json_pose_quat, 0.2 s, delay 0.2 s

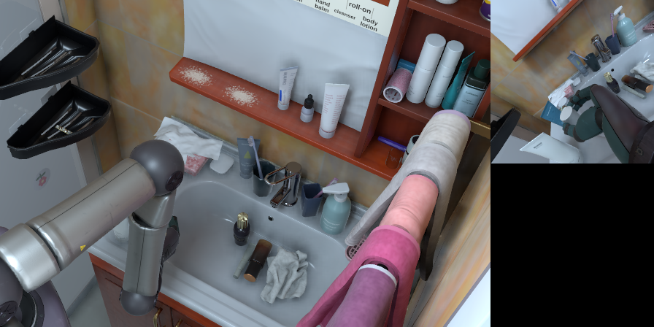R 437 223 229, 8 96 -29, 99 -10 -8, 29, tips 15 25 124, 24 69 125, 6 69 125, -10 43 56, -22 41 51. Camera 113 -543 1542, 37 47 -80, 82 -57 4
{"arm": {"position": [0.437, 0.223, 0.229], "rotation": [0.424, -0.612, -0.517, -0.421], "gripper": 0.029, "thumb": [0.015, 0.025, 0.124], "index": [0.024, 0.069, 0.125], "middle": [0.006, 0.069, 0.125], "ring": [-0.010, 0.043, 0.056], "little": [-0.022, 0.041, 0.051]}}

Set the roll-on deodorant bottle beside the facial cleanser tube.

{"arm": {"position": [0.418, 0.220, 0.204], "rotation": [0.419, -0.593, -0.534, -0.433], "gripper": 0.014, "thumb": [0.016, 0.041, 0.120], "index": [0.023, 0.061, 0.123], "middle": [0.006, 0.062, 0.122], "little": [-0.021, 0.041, 0.051]}}
